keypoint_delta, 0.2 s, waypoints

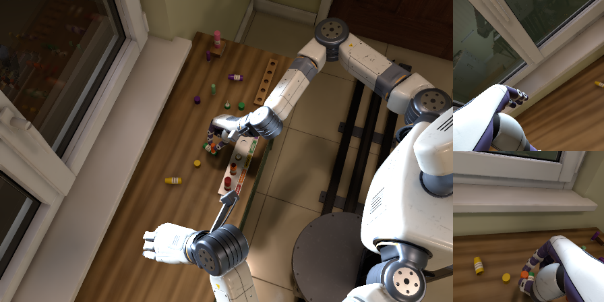R -32 1248 574, -36 88 -30, -65 0 76, 2, tips 15 34 124, 16 58 126, 7 44 64, -10 41 57, -21 41 51. L -97 972 204, 0 100 0, 94 0 -33, 96, tips 15 12 123, 21 -106 124, 4 -106 125, -13 -107 122, -28 -104 102. Base. Camera 2144, 1 92 40, 100 -1 0

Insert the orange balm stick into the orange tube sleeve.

R551492467513500492515500480t502515495i502485495m500500499r500500500l501499501 L500500501 B500501500
